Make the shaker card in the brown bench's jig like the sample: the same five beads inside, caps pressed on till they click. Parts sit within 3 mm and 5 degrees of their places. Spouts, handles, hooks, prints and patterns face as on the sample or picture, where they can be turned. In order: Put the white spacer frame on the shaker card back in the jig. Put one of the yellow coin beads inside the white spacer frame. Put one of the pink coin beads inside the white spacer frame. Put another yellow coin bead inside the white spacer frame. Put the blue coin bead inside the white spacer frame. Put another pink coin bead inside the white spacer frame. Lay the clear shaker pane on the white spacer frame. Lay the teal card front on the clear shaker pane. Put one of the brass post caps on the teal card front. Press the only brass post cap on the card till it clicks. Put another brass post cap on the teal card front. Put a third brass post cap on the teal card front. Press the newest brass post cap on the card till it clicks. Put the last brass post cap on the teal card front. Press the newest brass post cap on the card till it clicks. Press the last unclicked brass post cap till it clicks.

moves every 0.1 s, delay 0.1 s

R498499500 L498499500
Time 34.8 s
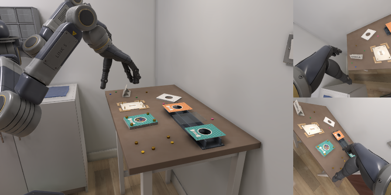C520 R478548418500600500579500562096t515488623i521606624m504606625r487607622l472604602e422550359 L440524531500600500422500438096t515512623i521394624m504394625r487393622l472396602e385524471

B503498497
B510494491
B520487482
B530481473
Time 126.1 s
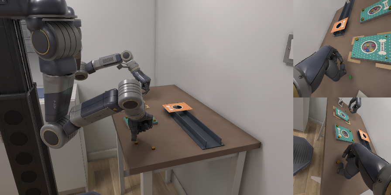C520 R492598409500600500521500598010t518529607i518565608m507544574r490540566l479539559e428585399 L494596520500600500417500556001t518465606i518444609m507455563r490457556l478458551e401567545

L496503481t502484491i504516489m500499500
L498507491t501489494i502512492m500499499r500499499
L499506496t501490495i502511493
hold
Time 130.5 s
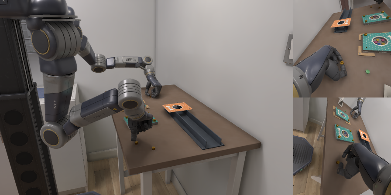C520 R492598410500600500521501598010t518529607i518565608m507544574r490540566l479539559e428585399 L507605534475593474428500569004t517467606i518439608m507457574r490460566l478461560e428556553

Lt500499500i501505500
Lt500498500i501505500
Lt500499498i500502498m500500499r500500499l501500499
Lt501494496i501506496m500500497r500500497l501500497
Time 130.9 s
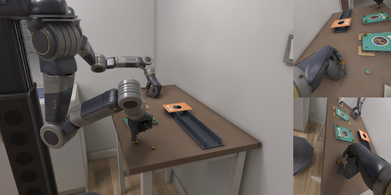C520 R492598409500600500521501598010t518529607i518565608m507544574r490540566l479539559e428585399 L507605534475593474428500569001t517466607i519443608m507457574r490460566l478461560e428556553

Lt502490494i502509494
Li502508495m500500497r500500497
Lt502489495i502511495m500500497r500500497l501500498
Lm500500497l501500498
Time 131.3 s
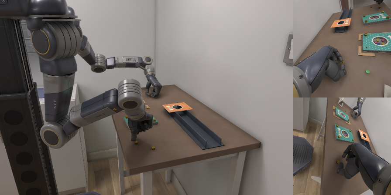C520 R492598410500600500521501598010t518529607i518565608m507544574r490540566l479539559e428585399 L507605534475593474428500569000t518465605i520443607m507457571r490460563l479461557e428556553

L499498499502500498500i500511494m500500497r500500497l500500498
L499496498506500494500t502488494m500500497r500500497l500500498
L499495498509500491500
L498495499510500490500m500500497r500499497l500499498
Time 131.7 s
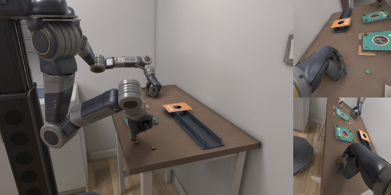C520 R492598410500600499521501598010t518529607i518565608m507544574r490540566l479539559e428585399 L508604534481596480428500569000t517465606i518444608m507457567r490460560l479460554e424557553

L498495499511500490500
L498496498512500489500
L498496498512500489500t502488494m500499498r500499499l500499498
L498496498513500488500e481506496
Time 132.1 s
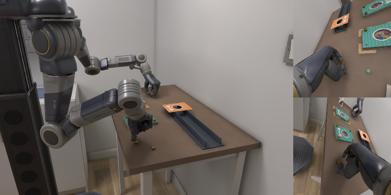C520 R492598410500600500521501598010t518529607i518565608m507544574r490540566l479539559e428585399 L508603535497600496428500569000t517465606i518444608m507457564r490459557l478459553e416561552

L498497498513500488500
L498498498513501487500m500499499r500499499
L498499498513501487500
L498499498513500488500
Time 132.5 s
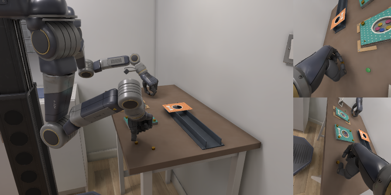C520 R492598410500600500521501598010t518529607i518565608m507544574r490540566l479539559e428585399 L508602535516597516428500570001t517465606i519444608m507455563r490458556l478459551e406565548

L499500498514500488500r499499499
L499501499514500487500
L498502499513500487500
L498502498512500488500
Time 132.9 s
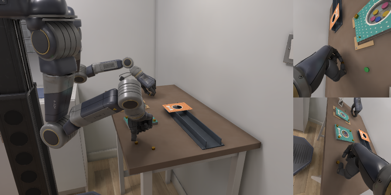C520 R492598409500600500521501598010t518529607i518565608m507544574r490540566l479539559e428585399 L508602535534587535428500569001t517465606i519444608m507455562r490457556l478459551e398571538

L498503498512500489500
L498503498511500490500
L499504499511500490500e484502488
L499504499510500491500e485497496
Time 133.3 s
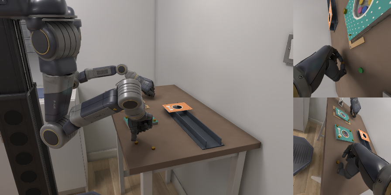C520 R492598409500600500521501598010t518529607i518565608m507544574r490540566l479539559e428585399 L508602535548573549428500569001t517465606i519444608m507455562r490457556l478459551e390574530

L499503499507500493500e489496499
L499501499
Lt501494497i501506497
Lt501500500i500501500
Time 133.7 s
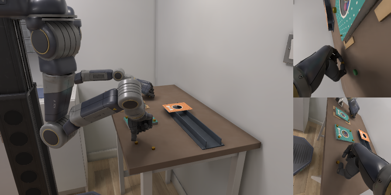C520 R492598409500600500521501598010t518529607i518565608m507544574r490540566l479539559e428585399 L509603535554564555428501569001t517465606i519444608m507455562r490457556l478459551e387573529

Lt500502500i500498500
Lt500503500i500497500
Lt500504501i500495500
Lt500505500i499492500m500501505r500502503l500501501
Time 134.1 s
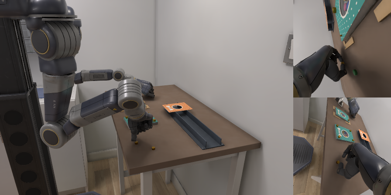C520 R492598409500600500521501598010t518529607i518565608m507544574r490540566l479539559e428585399 L509603535553564555428500569004t518468606i519442608m507455562r490457556l478459551e387573530

Lm500501506r500502506l501502505
Lm500500506r500501504l501501504
Lm500500506r500499505l501501503
Lm500500505r500500505l500500502
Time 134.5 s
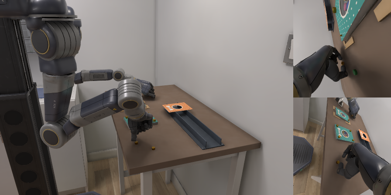C520 R492598409500600500521501598010t518529607i518565608m507544574r490540566l479539559e428585399 L509603536553564555428500569012t518472606i518435608m507456568r490459560l478460555e387573530

L499498500498500502500m500501505e503497508
L499496500494500506500r500501503l500500502e508493517
L500495500491500508500e513492521
L500494500490500509500l501500502
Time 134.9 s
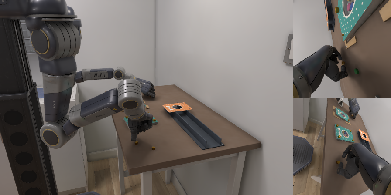C520 R492598409500600500521500598010t518529607i518565608m507544574r490540566l479539559e428585399 L508602535549571551428500569011t518472606i518434608m507457574r490460565l478461557e390571535

L500494500489500510500
L500494500488500511500l500500502
L500495501488500512500l500500501
L500495501488500512500
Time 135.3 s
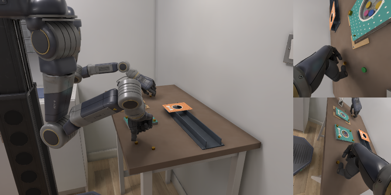C520 R492598409500600500521501598010t518529607i518565608m507544574r490540566l479539559e428585399 L508601535537585537428501569011t518472606i518434608m507457574r490460566l478461559e398566545

L501496500487500512500
L501496500487500512500
L500497501487500513500
L500498501487500513500
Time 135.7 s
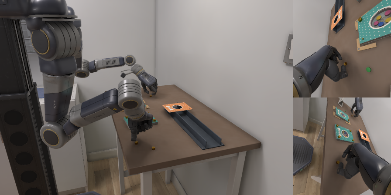C520 R492598410500600500521501598010t518529607i518565608m507544574r490540566l479539559e428585399 L508600535519596520428500569011t518472606i518434608m507457574r490460566l478461559e407560552

L500498501487500512500
L500498500487500512500
L500499500487500512500
L501499500488500512500
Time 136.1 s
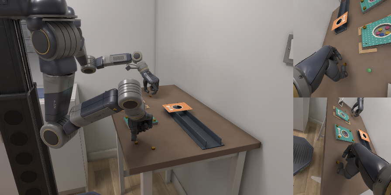C520 R492598410500600500521501598010t518529607i518565608m507544574r490540566l479539559e428585399 L508599535500600500428500570011t518472606i518434608m507457574r490460566l478461559e416556555

L500499500488500511500
L500500501489499510500
L500500501490500510500
L500499500491500509500
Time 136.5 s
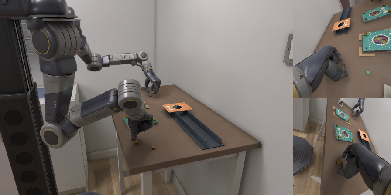C520 R492598410500600500521501598010t518529607i518565608m507544574r490540566l479539559e428585399 L508599535483597482428500569011t518472606i518434608m507457574r490460566l478461559e425553556

L500499499493500507500
hold
hold
hold
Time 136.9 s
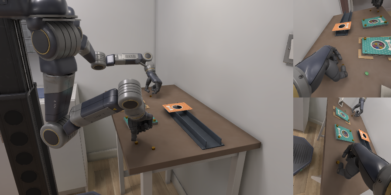C520 R492598410500600499521501598010t518529607i518565608m507544574r490540566l479539559e428585399 L508599534475593474428500569011t518472606i518434608m507457574r490460566l478461559e428552556

hold
hold
hold
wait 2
L499506500500504500500
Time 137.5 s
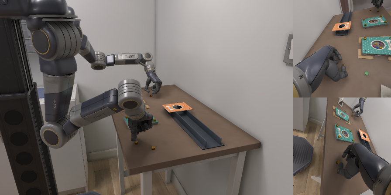C520 R492598410500600500521501598010t518529607i518565608m507544574r490540566l479539559e428585399 L507599534475593474428500569011t518472606i518434608m507457574r490460566l478461559e428552556

L500512500500508500500
L500513500500506500500e511497498
L500512500e505499499
L499507499
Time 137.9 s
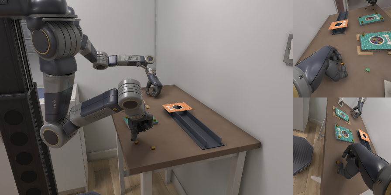C520 R492598410500600499521501598010t518529607i518565608m507544574r490540566l479539559e428584399 L508605535473593476434500575011t518472606i518434608m507457574r490460566l478461559e431552555

hold
hold
Lt500496500i500504500
Lt500495500i501505500
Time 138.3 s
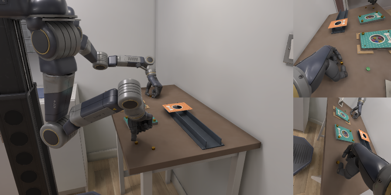C520 R492598409500600500521501598010t518529607i518565608m507544574r490540566l479539559e428585399 L507605535473593476433500575011t518472606i518435608m507457574r490460566l478461559e431552555

Li501505500
Li501505500
Lt500498500i500505500
Li500505500
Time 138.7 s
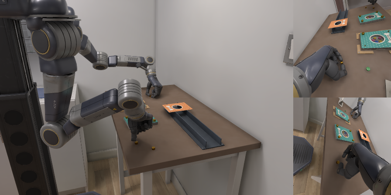C520 R492598410500600500521501598010t518529607i518565608m507544574r490540566l479539559e428585399 L507605535473593476433500575003t518467606i519442608m507457574r490460566l478461559e431552555

Lt500497500i501505500
Lt500500499i500502499
Lt500497498i500503497m500500498r500500498l501500499
Lt501494496i501505495m500500497r500500497l501500497
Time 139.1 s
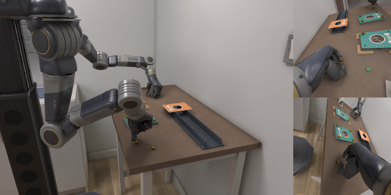C520 R492598409500600500521501598010t518529607i518565608m507544574r490540566l479539559e428585399 L508605535473593476433500575002t518467606i519444608m507457574r490460565l479461559e431552555

Li501505497m500500497
Lt501493497i501506498m500500497r500500497
L499499499500500499500t500494498m500500497r500500497l501500498
L499497499503500496500i501507497m500500497l500500498
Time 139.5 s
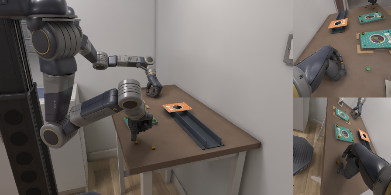C520 R492598410500600500521501598010t518529607i518565608m507544574r490540566l479539559e428585399 L507605535474593476433500575000t518465605i519444608m507457570r490460562l479461556e431552555

L499496499507500493500m500500497r500500497l500500498
L499495499509499491500m500500497l500500498
L498495499509499490500m500500497r500499497l500499498
L498496498510499489500
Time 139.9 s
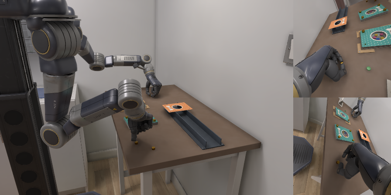C520 R492598410500600500521501598010t518529607i518565608m507544574r490540566l479539559e428585399 L508604535486598487433500574000t518465606i519445608m507456566r490460559l479460553e424555555

L499496498510499488500m500500497r500499498l500499498
L499496498511499488500
L499497499511499488500e480505498
L498498499511499488500m500499499r500499499l500499499
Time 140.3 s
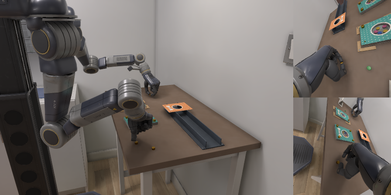C520 R492598409500600500521501598010t518529607i518565608m507544574r490540566l479539559e428585399 L508603535504600504432500573000t518465606i519445608m507456563r490459557l478459551e414558554

L498498499512499488500
L499499498512499488500
L499500498512499488500r499498499
L498501499512499488500
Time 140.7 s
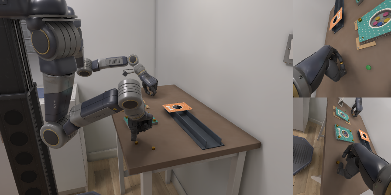C520 R492598410500600500521501598010t518529607i518565608m507544574r490540566l479539559e428585399 L509602536522595521430500572000t518465606i519445608m507456563r490458556l478458551e405563550

L498501499512499488500
L499501498512499488500
L499502498511499489500t500496499i501504498m500499500
L499503499510499490500t500498499i500503498m500500501r500500501l501500501
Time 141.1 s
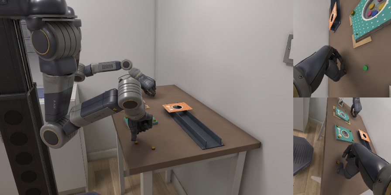C520 R492598409500600500521501598010t518529607i518565608m507544574r490540566l479539559e428585399 L509603536538584538429500571000t518465606i519445608m507455563r489457556l478458551e397569542

L498504499510499490500m500500502r500501502
L498504499510499491500l501501502
L499503498508499493500m500500502
L500501498505499495500
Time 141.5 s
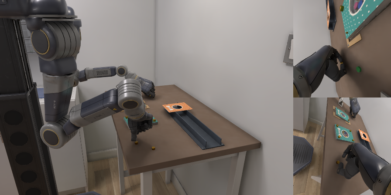C520 R492598409500600500521501598010t518529607i518565608m507544574r490540566l479539559e428585399 L509604536548572549428500570001t518465606i519444608m507455565r490458558l479459552e391573533

L499500499502500498500t500498499i500502499
L499500500t500499500i500501500m500500499
Lt500501500i500499500m500500499
Lt500503500i500498500
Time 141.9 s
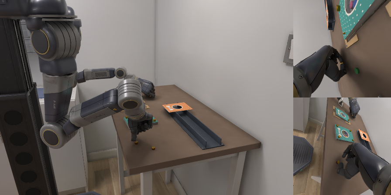C520 R492598409500600500521501598010t518529607i518565608m507544574r490540566l479539559e428585399 L509604536550570551428500570001t518466606i519444608m507455565r490458558l478459553e390573532

Lt500504500i499496500
Lt500505500i499495500
Lt500504500i499492500m500501504r500500502l500501502
Li499492500m500501507r500500504l500501504
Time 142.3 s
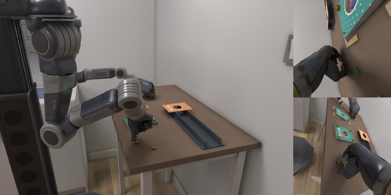C520 R492598409500600500521501598010t518529607i518565608m507544574r490540566l479539559e428585399 L509604536549571551428500570009t518471606i518439608m507456565r490458558l478459553e390573532

L499499500499500501500m499501507r500501504l500501503
L499497500496500504500i500499500m499500506
L500494500493500506500t500499500i500502500r500501505l501501504
L500493500491500508500t500496499i501505499m500500501r500501503l501500502
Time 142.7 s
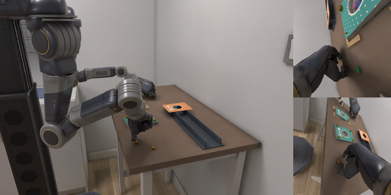C520 R492598409500600500521501598010t518529607i518565608m507544574r490540566l479539559e428585399 L509603536545576546428500570012t518472606i517434608m506457573r490459563l478461557e393572535

L500492500490500510500t500499500i500501500m500500501r500501503l501500503
L500492499489500511500t500496499i500503499m500500499r500500499l501500500
L499493499488500511500t500501501i500499501m500500501r500500501l500500501
L499493500488500511500
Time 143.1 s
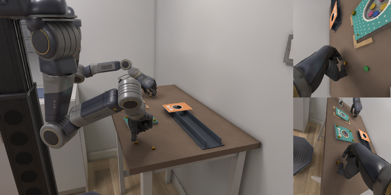C520 R492598409500600500521501598010t518529607i518565608m507544574r490540566l479539559e428585399 L509601536532589533428500570007t518469605i518437607m506457573r490460565l479461559e400567544

L500494500488500511500
L500495500488500511500
L500496500489500511500
L500497500489500511500
